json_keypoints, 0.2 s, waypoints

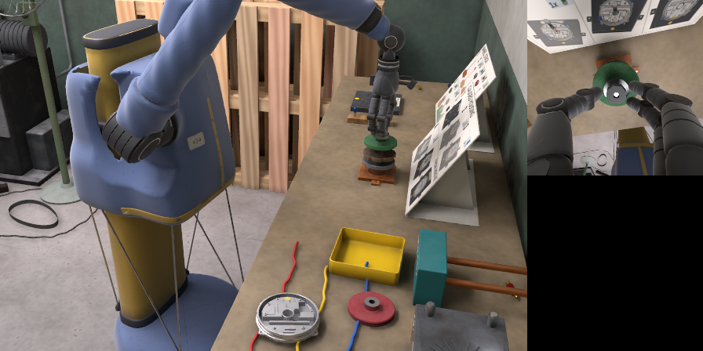R 653 219 165, 0 1 -100, -3 -100 -1, 42, tips 0 -33 176, 15 32 178, -15 32 178. Base. Camera 1079 -1311 820, -42 77 -47, 88 48 -1
{"arm": {"points": [652.7, 217.9, 284.9, 653.7, 249.6, 165.1, 651.8, 187.6, 164.8], "thumb": [0.0, -32.8, 176.3], "index": [15.2, 31.9, 177.6], "middle": [-15.2, 31.5, 177.8]}, "base": [0.0, 0.0, 0.000]}

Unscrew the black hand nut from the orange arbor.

{"arm": {"points": [654.3, 216.9, 284.3, 678.1, 236.2, 164.3, 630.2, 198.0, 164.3], "thumb": [0.0, -33.1, 176.4], "index": [15.2, 32.2, 177.5], "middle": [-15.2, 32.2, 178.1]}, "base": [0.4, 0.4, 0.000]}
